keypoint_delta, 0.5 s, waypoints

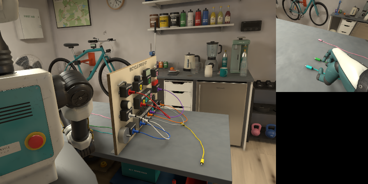R -442 495 1145, -44 88 19, 40 0 92, 11, tips 18 28 106, 18 66 107, 7 43 74, -10 40 66, -21 39 60. Base. Camera 560, -2 29 96, 100 5 0

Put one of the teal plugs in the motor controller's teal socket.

R457547517498500496502500504t500500500i500500500m500500500r500500500l500500500 B500500500
